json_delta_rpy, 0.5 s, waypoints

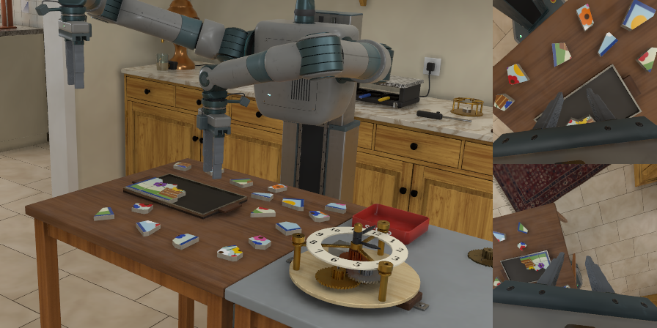R 618 -400 284, 0 0 -100, -46 -89 0, 53. L 456 -53 59, 1 0 -100, 55 83 0, 59. Base. Camera 1874 923 607, -82 -50 -29, -53 85 4

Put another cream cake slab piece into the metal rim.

{"right": {"position": {"x": 0.1, "y": -0.3, "z": -0.5}}, "left": {"position": {"x": -92.8, "y": 38.5, "z": -13.4}, "rotation": {"roll": 0.2, "pitch": 0.6, "yaw": -5.3}}, "base": {"forward": -0.1, "left": 0.0, "turn_left": 0.0}}
